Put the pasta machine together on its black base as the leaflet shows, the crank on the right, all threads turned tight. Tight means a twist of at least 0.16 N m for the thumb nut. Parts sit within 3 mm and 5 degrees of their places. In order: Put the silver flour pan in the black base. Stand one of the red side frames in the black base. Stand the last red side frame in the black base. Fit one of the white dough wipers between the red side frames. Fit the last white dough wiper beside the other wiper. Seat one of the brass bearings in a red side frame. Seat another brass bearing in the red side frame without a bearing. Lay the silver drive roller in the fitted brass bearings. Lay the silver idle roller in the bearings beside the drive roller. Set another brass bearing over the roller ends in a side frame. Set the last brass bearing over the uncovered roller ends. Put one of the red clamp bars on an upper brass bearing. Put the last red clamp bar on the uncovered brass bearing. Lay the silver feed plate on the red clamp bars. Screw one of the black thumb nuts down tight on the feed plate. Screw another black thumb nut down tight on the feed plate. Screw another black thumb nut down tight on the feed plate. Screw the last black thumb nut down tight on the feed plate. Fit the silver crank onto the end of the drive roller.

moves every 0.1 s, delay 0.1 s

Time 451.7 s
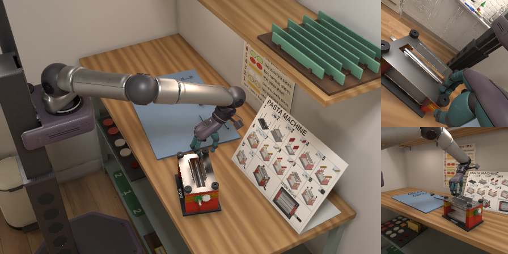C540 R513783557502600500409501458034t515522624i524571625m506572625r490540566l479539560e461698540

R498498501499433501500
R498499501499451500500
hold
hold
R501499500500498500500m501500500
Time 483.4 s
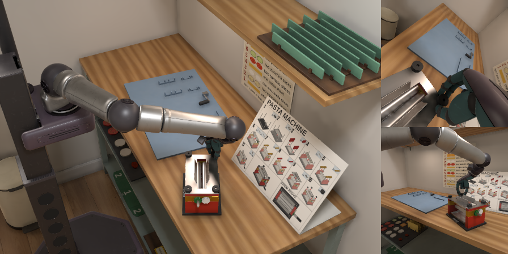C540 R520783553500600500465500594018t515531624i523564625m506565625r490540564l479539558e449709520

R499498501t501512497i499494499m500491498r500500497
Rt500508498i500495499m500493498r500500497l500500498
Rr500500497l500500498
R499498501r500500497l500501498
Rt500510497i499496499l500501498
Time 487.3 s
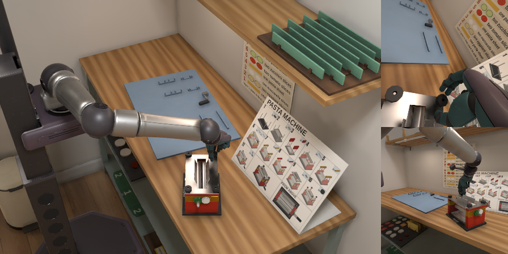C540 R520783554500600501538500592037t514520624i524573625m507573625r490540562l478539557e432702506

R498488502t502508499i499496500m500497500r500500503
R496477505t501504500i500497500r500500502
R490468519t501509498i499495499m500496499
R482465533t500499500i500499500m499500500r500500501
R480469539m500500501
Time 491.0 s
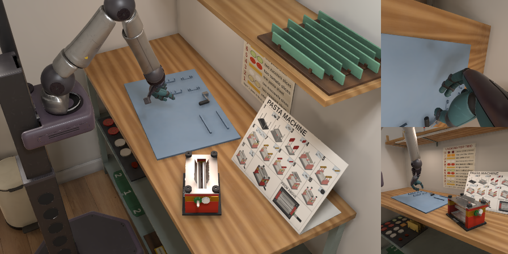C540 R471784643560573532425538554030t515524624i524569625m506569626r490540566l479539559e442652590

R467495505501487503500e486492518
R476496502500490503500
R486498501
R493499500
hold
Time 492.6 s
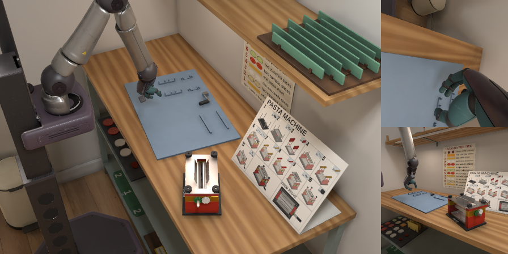C540 R461783645552575540417534544030t515524624i524569625m506569626r490540566l479539559e438649594

R517502506497480504500
R530505510493464506500
R540507513488453508500
R548508514483443507500
R552509516480438506500
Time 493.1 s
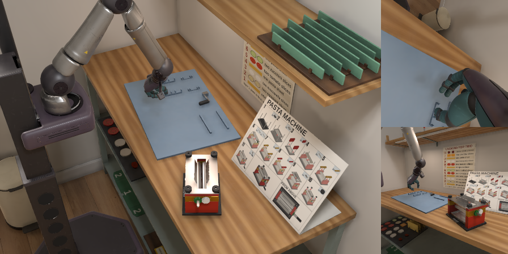C540 R468784649533580550406531513030t515524624i524569625m506569626r490540566l479539559e441655603

R554509518479436502500
R554509520479435499500
R553509522480435494500
R551509524481435491500
R549510525483435488500
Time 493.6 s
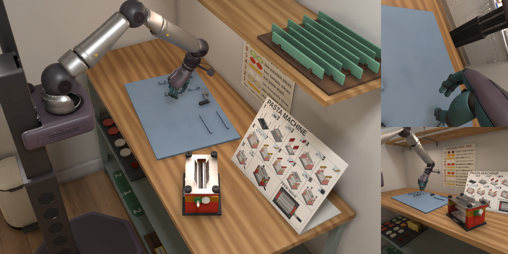C540 R491789657488595530441517421030t515524624i524569625m506569626r490540566l479539559e448687630

R547510525485435486500
R545514524489436484500
R542517521492439484500
R532523516495454487500
R519528509498470492500
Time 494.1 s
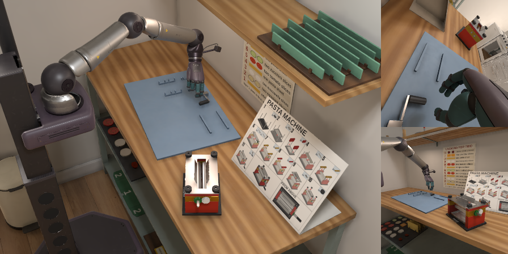C540 R510795666495600502528503404030t515524624i524569625m506569626r490540566l479539559e440700644

R508523503500486496500
R502514500
hold
hold
hold
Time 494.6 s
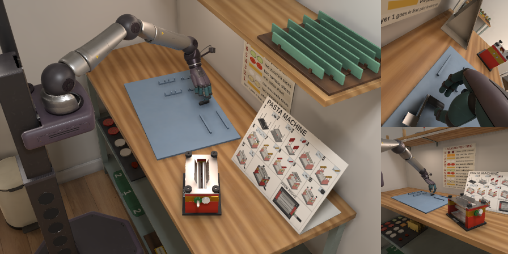C540 R514802668500600500545500411030t515524624i524569625m506569626r490540566l479539559e439703645

R500508497500499500500
R500517496
R500524496
R500523497
R499516498
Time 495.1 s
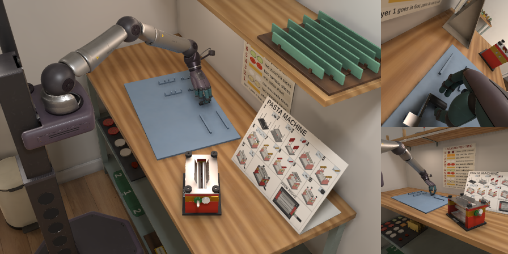C540 R514807667500600500546500411030t515524624i524569625m506569626r490540566l479539559e440708645

hold
hold
hold
R499502499500500500500t500505500i500495500m500495500
hold
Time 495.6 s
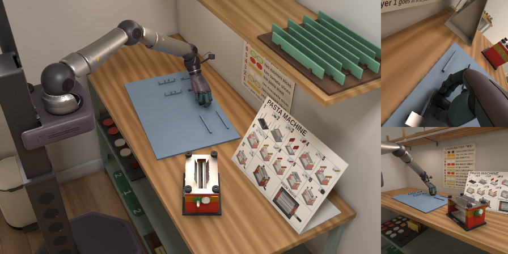C540 R514810667500600500546500411030t515524624i524569625m506569625r490540566l479539559e440709645

Ri500495500m500494500
Rt501505500i500495500m500495500
Rt501505500i500495500m500495500
Rt501506500i500495500m500494500
Rt501507500i500495500
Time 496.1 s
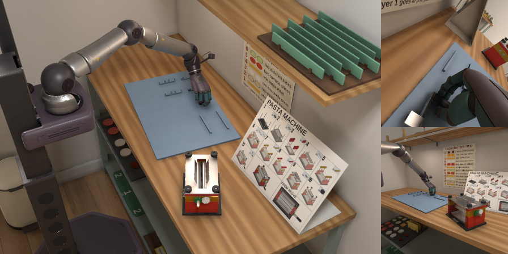C540 R514810667500600500546500411017t514528625i524560626m507559626r490540566l479539559e440709645

Rt501503500i500498500m500499500
Rt501512496i499496498m499496497r500500499
Rt502521492i498492496m499491495r500500497l500500498
Rt503528489i498489495m499488494l501500497
Ri498489496r500500497
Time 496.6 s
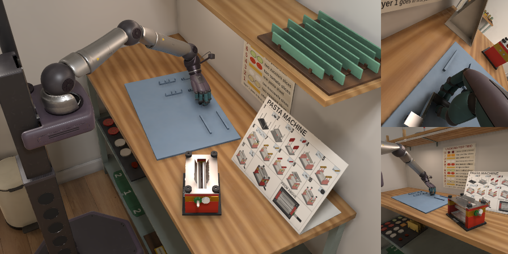C540 R514810667500600501546500411012t514530624i523558625m506558625r490540564l479539557e440709645

R499497497t503526491r500500497l501501497
R499489497t503525491r500500497
R499479498i498488496r500500497l500500498
R499470499r500500497l500500498
R499471498
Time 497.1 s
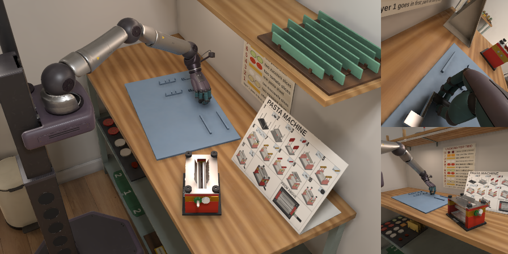C540 R514805667500600500546500411012t515531624i523559625m506558625r491540559l479539554e439705645

hold
Rr499501498l500501499
hold
hold
R500494489500498500500t502525491r500501499l500501499
R500489476501496500500
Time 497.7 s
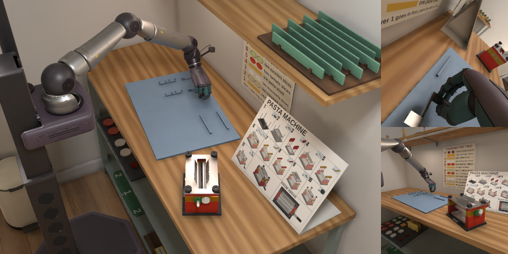C540 R514800667500600500546500411012t515531624i523559625m506558625r490541557l479541552e438701645

R500481458501493500500
R500475444502490501500r500502499
R500472435502489501500
R500470431502488501500e498444470
R500471430502488501500
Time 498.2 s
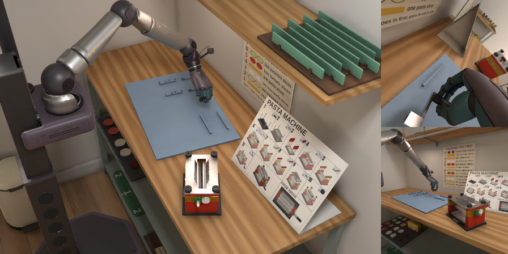C540 R515792648499600502556502417012t514531624i523559625m506558625r490543556l478541551e436680638

R500472431502488501500
R500474430502488501500
R500476429502488501500
R501478428501487501500
R501480427501487502500
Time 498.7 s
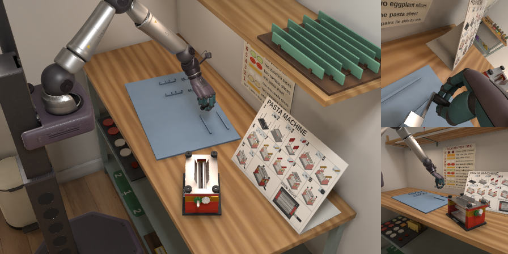C540 R515782620497600504569505428012t514531624i523558625m506558625r490543556l478541551e436662623

R501482427501487502500
R501485426502487502500
R500488426502487501500
R500490426502487501500
R501492426502487501500
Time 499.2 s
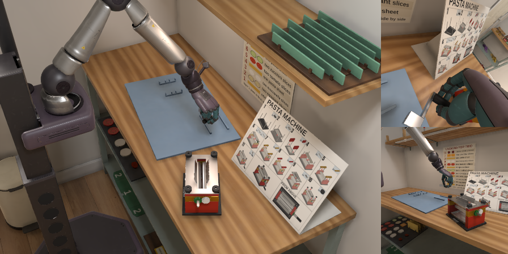C540 R516775590494600506582508443012t514531624i523558625m506558625r490543556l478541551e439653602

R501495426502487502500
R501497425502487502500
R501498425501487502500
R501499425501487502500e494505402
R501500426501487502500
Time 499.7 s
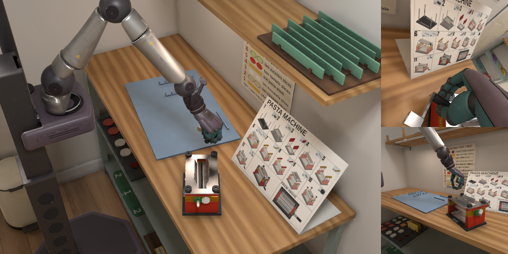C540 R517774560490599506591512459012t514531624i523558625m506558625r490543556l478541551e441651569

R500500425502487502500
R500499424502487501500
R500499424501487501500
R500498425501487501500
R500499426501487502500
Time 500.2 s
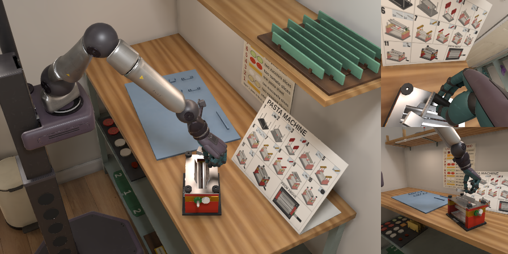C540 R518774529486599505596515477012t514531624i523558625m506558625r490543556l478541551e432661530

R500499426501487502500
R499500426501487502500
R499503428501487502500
R499514435500488501500e491555464
R500527444500489501500
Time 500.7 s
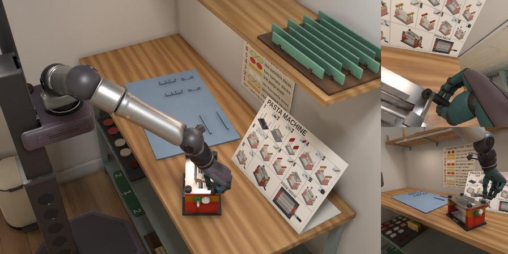C540 R519775498481598504598519495012t514531624i523558625m506558625r490543556l478541551e424680508

R499539463
R499543481
R499541495
R500535500
R499523501
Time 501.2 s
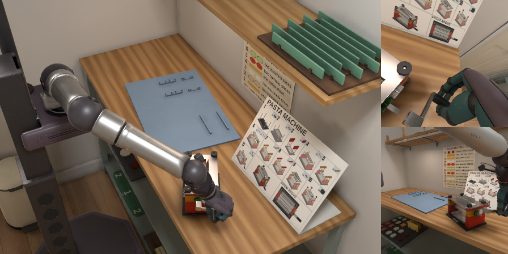C540 R519791486480598503598520503012t514531624i523558625m506558625r490543556l478541551e426697503

R499512501
hold
Rt501524491i498487495m500489495
hold
hold
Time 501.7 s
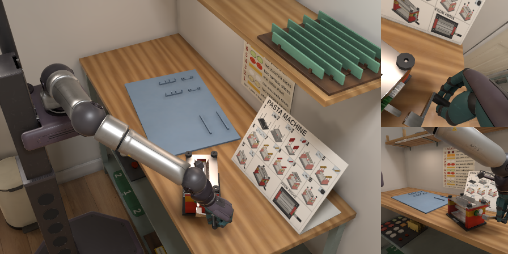C540 R519795486481598502598519503012t514531624i523558625m507558625r490543556l478541551e427699503

hold
hold
R499499502
hold
hold
hold
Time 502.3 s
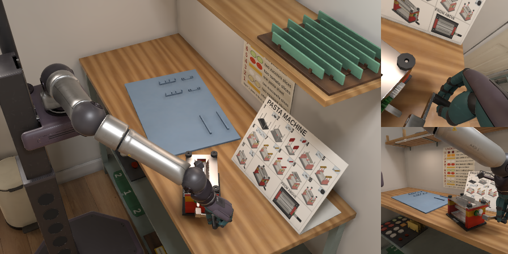C540 R519795486481598502598519503012t513531624i523558625m507558625r490543556l478541551e427698503

R499498501500501499500t503524491
R498497501500502497500
R497497501500503496500
R497497501500504495500
R497498501499504495500
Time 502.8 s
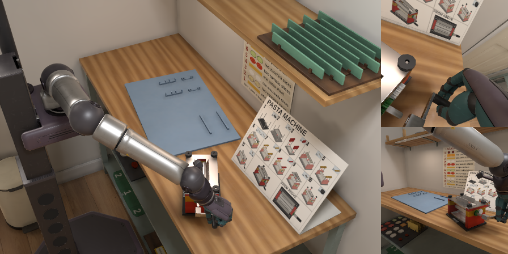C540 R519795487484599503599516500012t513531624i523558625m507558625r490543556l478541551e425697503

R498498502499504495500
R498498502500503496500
hold
R499498500500501499500
Rt504524491
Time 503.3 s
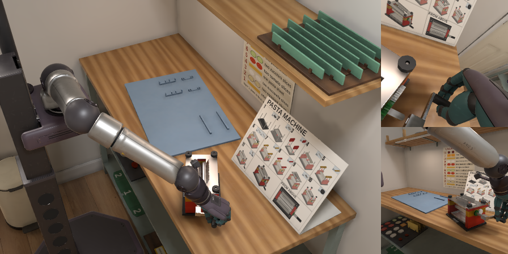C540 R519794487489599503599511496012t513531624i523558625m507558625r490543556l478541551e423695502

hold
hold
R499499501500500499500
hold
R499498502500499498500
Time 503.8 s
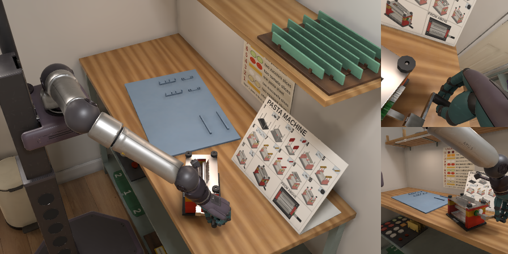C540 R519794487490599503599510496012t514531624i523558625m507558625r490543556l478541551e423695502

R499498502500499497500
R499498502
R498498502500500497500
R498498501500500497500
R499497501500500497500
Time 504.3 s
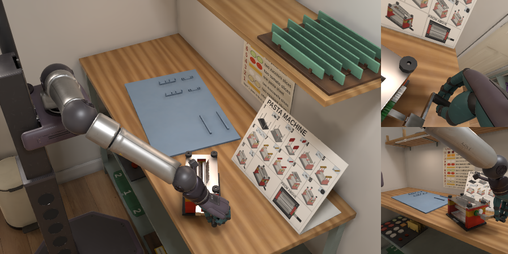C540 R519794487493600503600507497012t514531624i523558625m507558625r490543556l478541551e421695501

R499498502500500497500
R499498504
R499499506
R499498508
R499499511
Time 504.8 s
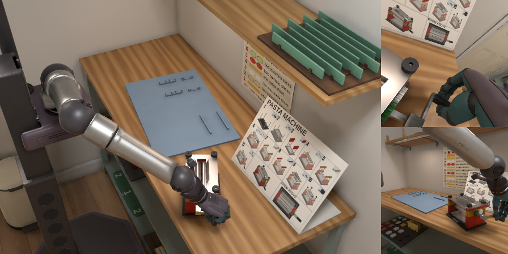C540 R519794488496600503600504497012t514531624i523558625m507558625r490543556l478541551e419695501

R499499512
hold
R498500507t506524492i499488495m498487494
hold
hold
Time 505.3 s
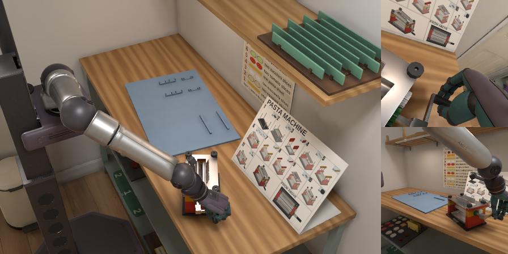C540 R519794491496600502600504497012t512532624i524558625m506560626r490543556l478541551e420693502

hold
R497499502500501499500t508523492m500485493
R496498500500502499500
R496498499500504498500
R495498498501504498500
R496498498501504498500
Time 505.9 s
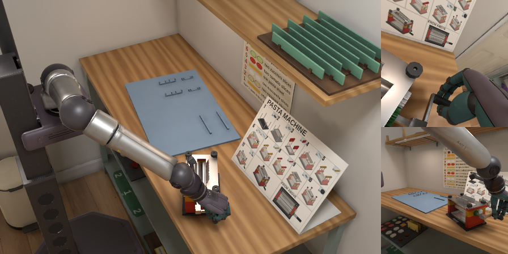C540 R519793490498600502600502494012t513532624i524558625m508560626r490543556l478541551e420692502

R496499497500504498500t508523491
R496499497500504498500
R497498497500504498500
R498498498
R498499499500502499500
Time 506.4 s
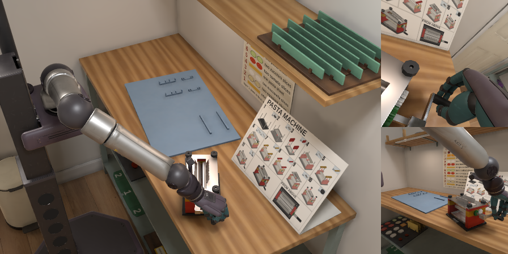C540 R518793489501600503599499489012t514531624i524557625m508558625r490543556l478541551e419690502

hold
Rt508525491
hold
hold
R500500500500500502500
R501501500500499505500
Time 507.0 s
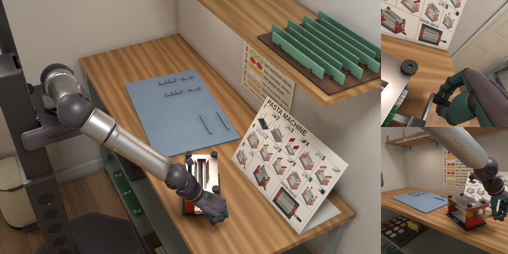C540 R518793488502600503599498488012t514531624i524557625m508558625r490543556l478541551e419690502

R502502499500498507500
R502502499500498508500
R501503498500498508500
R501503499500498508500e509509502
R501503499500497507500
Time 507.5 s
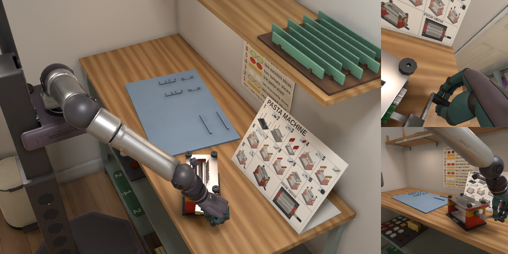C540 R518794488492600503599508491012t515531624i525558625m508558625r490543556l478541551e423691503

R501502498500498507500
hold
R501500500
hold
R499499501
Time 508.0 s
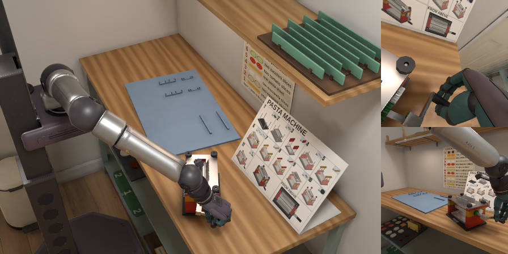C540 R519795487485599502599516493012t516530624i525558625m508557625r490543556l478541551e426694504

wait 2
R499499500500497499500
R500498500501495499500
R500497499502493498500
R500497499502494498500
R499498500502496498500
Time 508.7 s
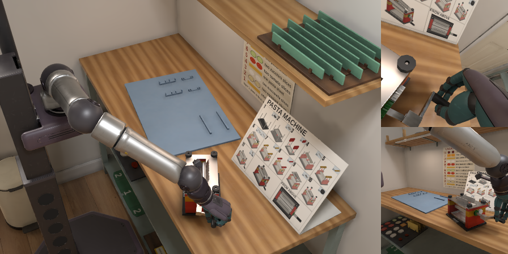C540 R519795487485599502599515498012t517530624i525558625m508557625r490543556l478541551e425696503

hold
R499498501t503525491m498489494
hold
hold
R499498500500498500500
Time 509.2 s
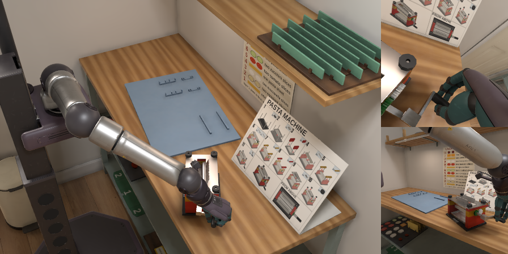C540 R519795487487599504599513501012t517530624i524558625m507556624r490543556l478541551e423698501

R499498500500496499500t502525491m499490495
R499497500501495498500
R499497500501495497500
R499496499501495497500
R499496499501495498500
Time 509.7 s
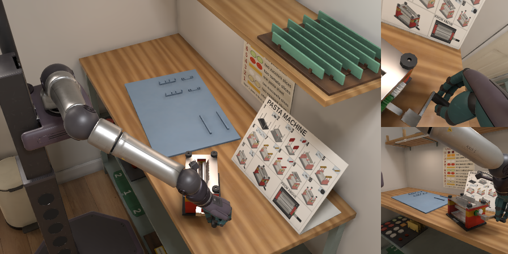C540 R519794487489599504599511507012t517530624i524558625m506556624r490543556l478541551e421701500

R499497499
hold
R499499501
hold
Rt501525491m499491496
